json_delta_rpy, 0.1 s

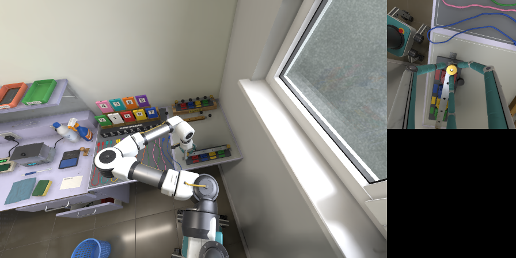R 168 -485 68, 0 0 -100, 0 -100 0, 37, tips 0 -24 200, 21 12 200, -22 12 200. Base. Head -84 56. Camera 82 -78 997, 6 -55 -83, -99 -11 0

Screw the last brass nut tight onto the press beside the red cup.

{"arm": {"position": {"x": 0.4, "y": 0.2, "z": 0.1}, "rotation": {"roll": 0.0, "pitch": 0.0, "yaw": 12.2}}}
